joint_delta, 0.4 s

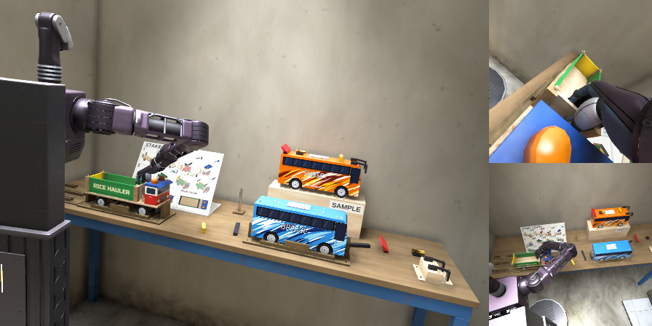R joints 79 61 -107 102 114 -36 -59, 437 -176 891, 3 3 -100, 20 98 4, 10, tips 13 28 105, 20 51 105, 6 51 106, -8 36 48, -18 35 43. Torso joints 713. Base. Camera -1009 -663 1358, 98 5 -20, 7 -99 11

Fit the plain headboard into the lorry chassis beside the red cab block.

R504502501504499497504510t500495499i499504500m500505499r500497505l500499505
